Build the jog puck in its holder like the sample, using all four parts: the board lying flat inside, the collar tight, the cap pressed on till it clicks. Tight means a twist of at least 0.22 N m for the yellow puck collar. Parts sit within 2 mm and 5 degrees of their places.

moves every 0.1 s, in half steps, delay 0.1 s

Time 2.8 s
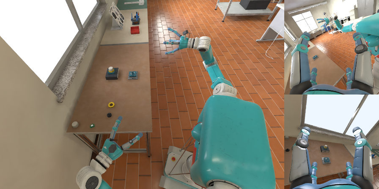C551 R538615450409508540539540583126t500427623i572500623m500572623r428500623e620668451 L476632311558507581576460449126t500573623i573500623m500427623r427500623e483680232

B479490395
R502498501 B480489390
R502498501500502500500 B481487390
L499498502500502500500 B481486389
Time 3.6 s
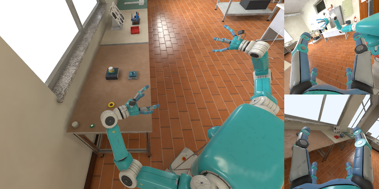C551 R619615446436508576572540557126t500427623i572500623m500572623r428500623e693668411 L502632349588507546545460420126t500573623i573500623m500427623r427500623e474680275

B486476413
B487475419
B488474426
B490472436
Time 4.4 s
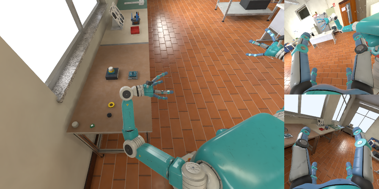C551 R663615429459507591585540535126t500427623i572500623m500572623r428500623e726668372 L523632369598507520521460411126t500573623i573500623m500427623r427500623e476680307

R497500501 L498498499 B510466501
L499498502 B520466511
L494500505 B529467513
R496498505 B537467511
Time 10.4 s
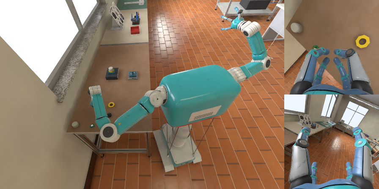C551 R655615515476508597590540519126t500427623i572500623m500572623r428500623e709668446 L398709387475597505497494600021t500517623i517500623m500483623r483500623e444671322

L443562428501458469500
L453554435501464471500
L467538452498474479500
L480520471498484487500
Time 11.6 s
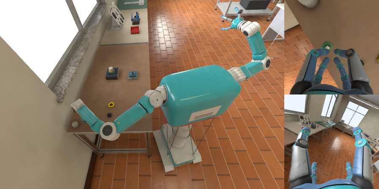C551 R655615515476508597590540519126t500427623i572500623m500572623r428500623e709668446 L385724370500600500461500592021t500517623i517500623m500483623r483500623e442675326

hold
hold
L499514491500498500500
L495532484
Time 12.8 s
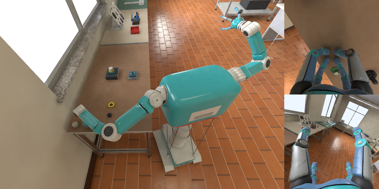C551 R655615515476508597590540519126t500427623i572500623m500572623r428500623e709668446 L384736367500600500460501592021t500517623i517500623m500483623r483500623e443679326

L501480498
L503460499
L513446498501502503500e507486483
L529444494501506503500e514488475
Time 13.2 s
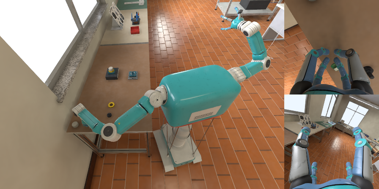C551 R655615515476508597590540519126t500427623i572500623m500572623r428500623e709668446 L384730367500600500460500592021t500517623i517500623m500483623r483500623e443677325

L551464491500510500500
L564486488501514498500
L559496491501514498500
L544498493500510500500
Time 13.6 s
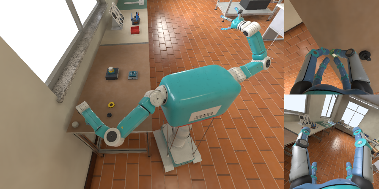C551 R655615515476508597590540519126t500427623i572500623m500572623r428500623e709668446 L396724364499600500468500595021t500517623i517500623m500483623r483500623e449676318

L522498496
hold
hold
hold
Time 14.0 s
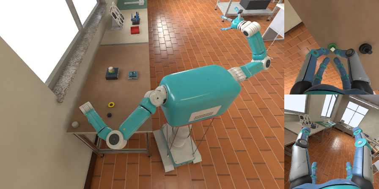C551 R655615515476508597590540519126t500427623i572500623m500572623r428500623e709668446 L400724364499600500471500596021t500517623i517500623m500483623r483500623e453676314

L504516501501502498500
L508534500
L508538500
L506536500
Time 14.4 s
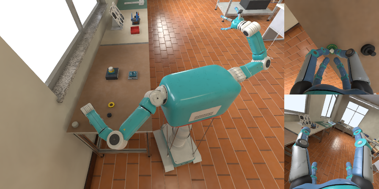C551 R655615515476508597590540519126t500427623i572500623m500572623r428500623e709668446 L401729364500600500471500596021t500517623i517500623m500483623r483500623e453678314

L504532501
L500526500500502500500
L501514498
L500504500500500500500
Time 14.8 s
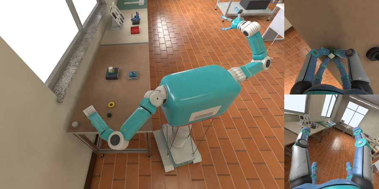C551 R655615515476508597590540519126t500427623i572500623m500572623r428500623e709668446 L402736364500600500472500596021t500517623i517500623m500483623r483500623e454681314

hold
hold
L501498498500498500500t500496500i496500500m500504500r503500500
Lr504500500
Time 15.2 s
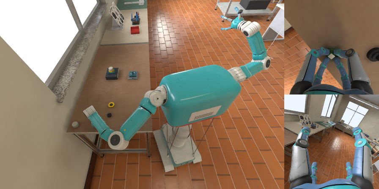C551 R655615515476508597590540519126t500427623i572500623m500572623r428500623e709668446 L402736364500600500472500596020t500517623i517500623m500483623r483500623e454681315

Lt500496500i495500500m500505500r504500500
Lt500496500i495500500m500505500r504500500
Lt500501500i499500500m500500499r505500500
Lt500501500i501500500m500500499
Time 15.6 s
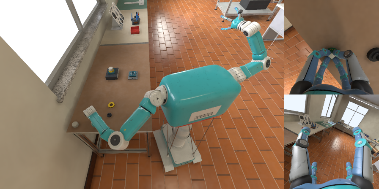C551 R655615515476508597590540519126t500427623i572500623m500572623r428500623e709668446 L402736364500600500471500596014t500513623i513500624m500486624r487500623e454681314

Lt500497499i495500498m500506498r503500499
L498498499t500492496i488500494m500512495r509500494
L498486499t500489494i483500491m500516492r513500491
L500472500t500492496i487500493m500511494r511500493
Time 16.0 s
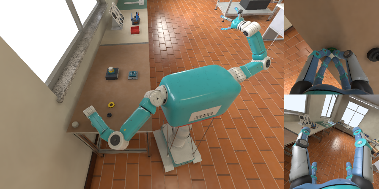C551 R655615515476508597590540519126t500427623i572500623m500572623r428500623e709668446 L401735364500600500471500596010t500513623i512500623m500489623r489500623e454681314

L502460501r510500495
L500456500e496490499
L500460500
L500470500
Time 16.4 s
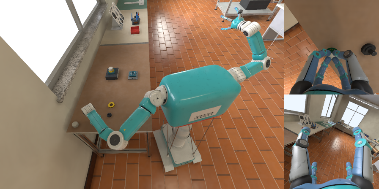C551 R655615515476508597590540519126t500427623i572500623m500572623r428500623e709668446 L401727364500600500471500596009t500512623i512500623m500490622r489500622e454678314

L500482500
hold
hold
Lt500491496i486500493m499512494r511500494
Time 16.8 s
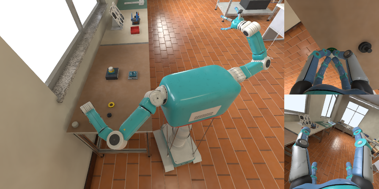C551 R655615515476508597590540519126t500427623i572500623m500572623r428500623e709668446 L402724364500600500471500596009t500512623i512500623m500490622r489500622e453677314

L501498503r512500494
L504494520500506506500t500491495i486500492m499513493r512500493
L512488541502514513500i485500492m499513493
L522480572504522522500t500490495m499514492
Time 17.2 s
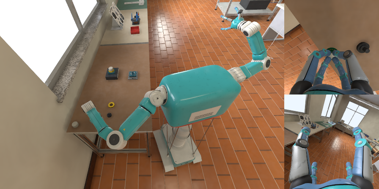C551 R655615515476508597590540519126t500427623i572500623m500572623r428500623e709668446 L402724367497600500474499597009t500512623i512500623m500490622r489500622e453677314

L529474595504528528500m499514492
L535472609501534530500m499514492
L539474610501536523500
L545476612501540517500
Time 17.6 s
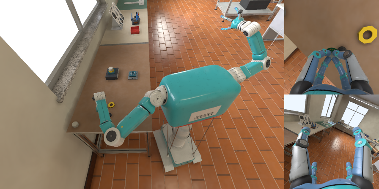C551 R655615515476508597590540519126t500427623i572500623m500572623r428500623e709668446 L409719388477597505497494600009t500512623i512500623m500490622r490500622e449676318

L549478612498544512500i484500491m499514492r513500493
L553480613498546506500
L556482611499546502500t500489494i483500490m499516491r514500492
L555484607500546500500m499516491
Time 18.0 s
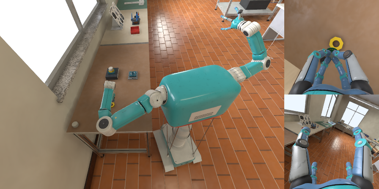C551 R655615515476508597590540519126t500427623i572500623m500572623r428500623e709668446 L420715413473595512531496595009t500512623i512500623m500490622r490500622e437670332

L555484607500546500500m499516491e461448593
L546486596499540502500m499515491e468448591
L536490580499532502500m499515491e478466577
Re501500498 L534492573500530500500m498516491e484506572
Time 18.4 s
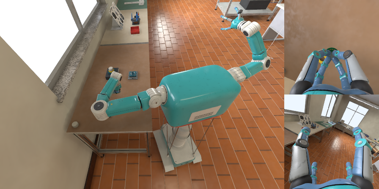C551 R655615515476508597590540519126t500427623i572500623m500572623r428500623e709668446 L430712435476595519559499581009t500512623i512500623m500490622r490500622e429659352

L534494580499532502500m498516491e488544578
L536496586499532502500m498516491
L540496594501536503500m498516491r513500493
L545496604501540504500m498516491
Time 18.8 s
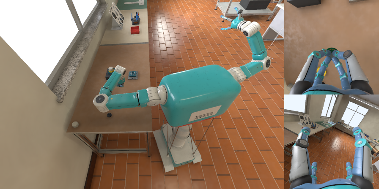C551 R655615515476508597590540519126t500427623i572500623m500572623r428500623e709668446 L438712453480595523576500565009t500512623i512500623m500490622r490500622e426665369

L549496612500542506500m498516491
L549496613500542506500m498516491
L547498613497542503500m498516491
L546502615489542501500m498516491r513501493
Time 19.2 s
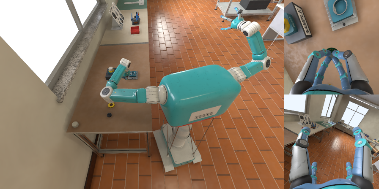C551 R655615515476508597590540519126t500427623i572500623m500572623r428500623e709668446 L449712477485595528593504537009t500512623i512500623m500490622r489500622e430675393

L544506610480540498500m498516491r513501493
L539510596471536493500m498516491r513501493
L533512581468530490500m498516491r513501493
L525510562474524490500i483501490m498516490r513501493
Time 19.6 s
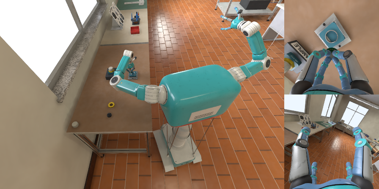C551 R655615515476508597590540519126t500427623i572500623m500572623r428500623e709668446 L458714500495599513600504508009t500512623i512500623m500490622r489500622e443675420

L518506543481516492500i483501490m498516490r513501493
L508502521491508495500i483501490m497516490r513501493
Li483501490m497516490r513501493
L499496497502500501500i483501490m497516490r513501493
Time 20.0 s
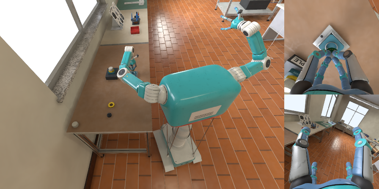C551 R655615515476508597590540519126t500427623i572500623m500572623r428500623e709668446 L462716508501600501600500498008t500512623i512500623m500490622r489500622e455671435

Lt499488493i483501490m497516490r513501493
Lt499488493i483501490m497516490r513501493
L498500499t499488493i483501490m497516490r513501493
L497514497i483501490m497516490r513501493
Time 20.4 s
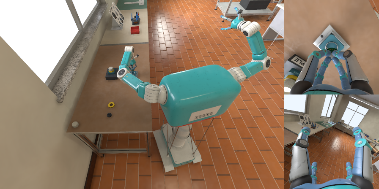C551 R655615515476508597590540519126t500427623i572500623m500572623r428500623e709668446 L462716508500600502600500498008t500512623i512500623m500490622r489500622e455671435

L495528494i483501490m497516490r513501493
L497532497m497516490r513501493
L497532497499502497500m497516490r513501493
L499528497t499488493m497516490r513501493
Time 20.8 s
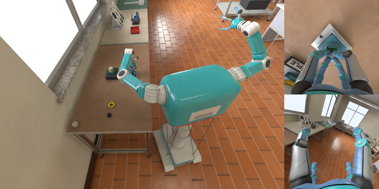C551 R655615515476508597590540519126t500427623i572500623m500572623r428500623e709668446 L461722508500600502600500498008t500512623i512500623m500490622r489500622e455673434

L501522498500500500500t499488493i484501491m497516490r513501493
L501510498t499488493i484501491m497516490r513501493
L501502498t499488493i484501491m497516490r513501493
Lt499488493i484501491m497516490r513501493
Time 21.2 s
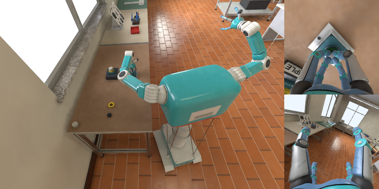C551 R655615515476508597590540519126t500427623i572500623m500572623r428500623e709668446 L461726507501600502600499497008t500512623i512500623m500490622r489500622e456675434

Lt499488493i484501491m497516490r513501493
Lt499488493i484501491m497516490r513501493
L501498498t499488493i484501491m497516490r513501493
L501500498t499488493i484501491m497516490r513501493
L498502499t499488493i484501491m497516490r513501493
L500504500t499488493i484501491m497516490r513501493e504510499
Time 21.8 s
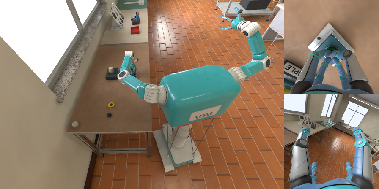C551 R655615515476508597590540519126t500427623i572500623m500572623r428500623e709668446 L461727507501600502600499497008t500512623i512500623m500490622r489500622e456676434

L501504498t499488493i484501491m497516490r513501493
L501504498t499488493i484501491m497516490r513501493
L500502500t499488493i484501491m497516490r513501493
L501502498t499488493i484501491m497516490r513501493
